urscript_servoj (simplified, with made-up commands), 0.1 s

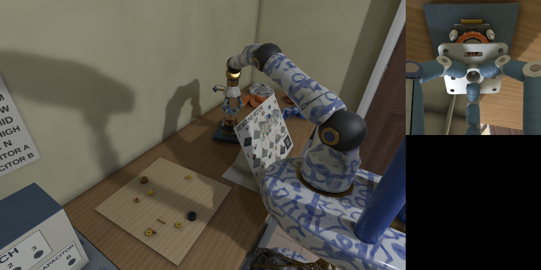R joints 23 62 -23 55 22 65 57, 580 -345 149, 2 -1 -100, -19 -98 1, 20, tips 0 -18 132, 16 8 132, -16 9 132. Torso joints 590. Base. Camera 65 635 681, 49 -69 -53, -82 -58 0
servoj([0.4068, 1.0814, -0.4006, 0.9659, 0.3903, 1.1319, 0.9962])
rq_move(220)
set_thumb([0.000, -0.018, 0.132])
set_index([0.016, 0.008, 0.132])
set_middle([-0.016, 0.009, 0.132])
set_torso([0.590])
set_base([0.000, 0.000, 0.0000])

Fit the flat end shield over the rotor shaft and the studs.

servoj([0.4074, 1.0922, -0.3980, 0.9677, 0.3924, 1.1193, 0.9952])
rq_move(247)
set_thumb([0.000, -0.009, 0.126])
set_index([0.002, 0.001, 0.123])
set_middle([-0.002, 0.002, 0.123])
